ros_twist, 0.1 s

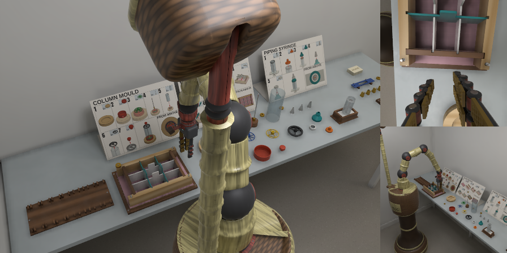R 451 -301 135, 1 0 -100, 94 -34 1, 35. Base. Camera -242 515 1317, 46 -55 -69, -77 -64 0

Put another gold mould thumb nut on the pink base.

twist: {linear: {x: -0.176, y: -0.195, z: 0.005}, angular: {x: 0.05, y: 0.01, z: 0.99}}
gripper: {position: 0.035}
cmd_vel: {linear: {x: 0.000, y: 0.000}, angular: {z: 0.00}}
